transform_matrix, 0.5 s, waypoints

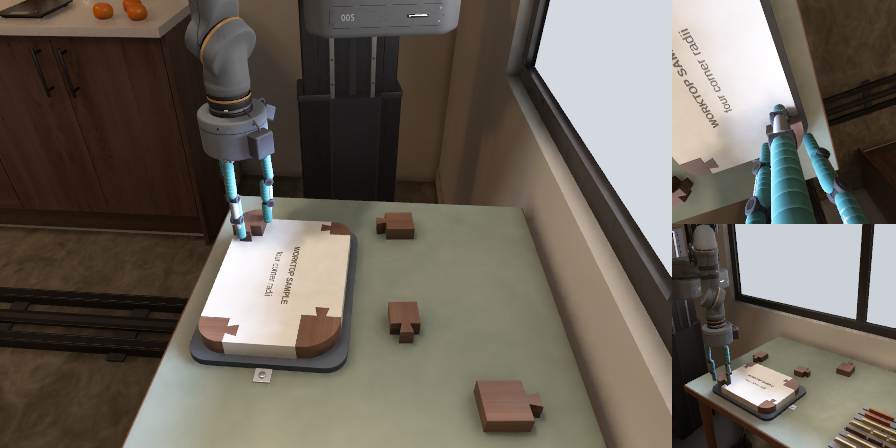R 420 -218 68, 0 0 -100, 24 -97 0, 51. Base. Camera 1110 -109 567, -80 5 -60, 7 100 -1
matrix: 0.971 0.239 0.001 0.420 0.239 -0.971 0.002 -0.218 0.001 -0.002 -1.000 0.068; gripper: 0.051
base: 0.000 0.000 0.000

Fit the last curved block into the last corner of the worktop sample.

matrix: 0.971 0.240 0.000 0.421 0.240 -0.971 0.002 -0.218 0.001 -0.002 -1.000 0.054; gripper: 0.041
